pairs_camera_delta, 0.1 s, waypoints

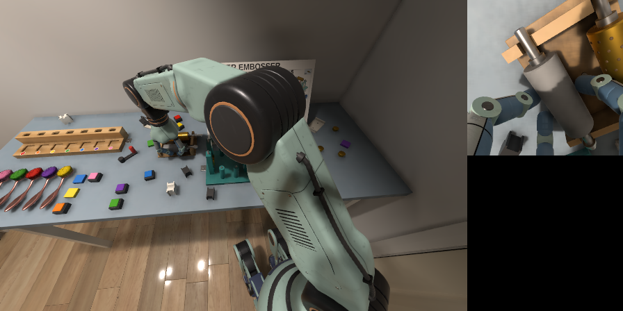R -231 -19 608, 0 60 80, 83 -45 34, 35, tips 0 -14 147, 37 21 147, -17 10 147. Base. Camera 507, 0 -60 -80

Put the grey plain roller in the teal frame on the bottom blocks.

position x=+0 y=+0 z=+0 rotation rx=+0.1 ry=+0.3 rz=-0.2 grip=-21 thumb thumb_x=+0 thumb_y=+9 thumb_z=-1 index index_x=-1 index_y=+0 index_z=+0 middle middle_x=+7 middle_y=-4 middle_z=+0 | base forward=+1 left=+0 turn_left=+0.0
